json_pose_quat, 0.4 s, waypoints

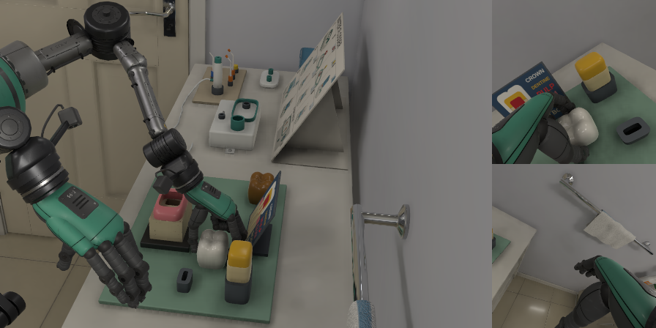R 514 -101 262, 0 0 -100, 100 0 0, 96, tips 15 -12 123, 21 106 124, 4 106 125, -13 107 122, -28 104 102. L 521 262 35, 3 -14 -99, -97 -25 1, 54, tips 15 -9 125, 24 -79 126, 7 -79 126, -10 -40 66, -21 -39 59. Camera 884 -621 815, -28 81 -52, 94 35 4
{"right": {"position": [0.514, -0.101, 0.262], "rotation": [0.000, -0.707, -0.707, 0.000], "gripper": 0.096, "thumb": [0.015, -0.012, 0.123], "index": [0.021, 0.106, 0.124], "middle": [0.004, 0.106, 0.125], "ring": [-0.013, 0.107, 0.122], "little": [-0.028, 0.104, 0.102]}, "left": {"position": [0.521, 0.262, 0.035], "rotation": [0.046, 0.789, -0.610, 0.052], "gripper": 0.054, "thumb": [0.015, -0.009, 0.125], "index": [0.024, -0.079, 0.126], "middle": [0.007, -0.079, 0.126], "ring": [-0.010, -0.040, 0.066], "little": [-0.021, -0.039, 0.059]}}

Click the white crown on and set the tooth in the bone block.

{"left": {"gripper": 0.037, "thumb": [0.017, -0.044, 0.118], "index": [0.023, -0.064, 0.123], "middle": [0.005, -0.064, 0.121], "ring": [-0.010, -0.040, 0.060], "little": [-0.020, -0.039, 0.055]}}
